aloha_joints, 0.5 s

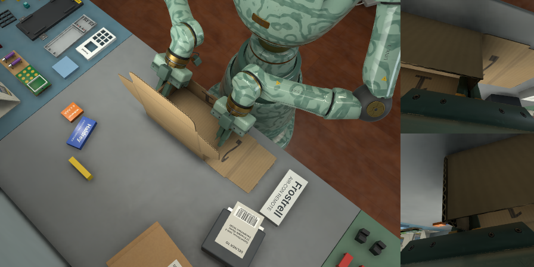R joints 22 22 -50 107 22 -91 82, 466 -113 37, 63 0 -78, 0 100 0, 9. L joints 36 28 -65 106 41 -97 95, 455 112 30, 50 0 -87, 0 100 0, 2. Torso joints 357. Base. Camera 790 317 935, -32 -26 -91, -65 76 1
[0.633, 0.494, -1.141, 1.856, 0.720, -1.685, 1.666, 0.02, 0.380, 0.378, -0.880, 1.871, 0.380, -1.591, 1.430, 0.08, 0.357, 0.000, 0.000, 0.000]

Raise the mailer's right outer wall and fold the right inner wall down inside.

[0.629, 0.497, -1.151, 1.837, 0.706, -1.649, 1.652, 0.00, 0.384, 0.378, -0.901, 1.821, 0.359, -1.528, 1.425, 0.08, 0.355, 0.000, 0.000, 0.000]
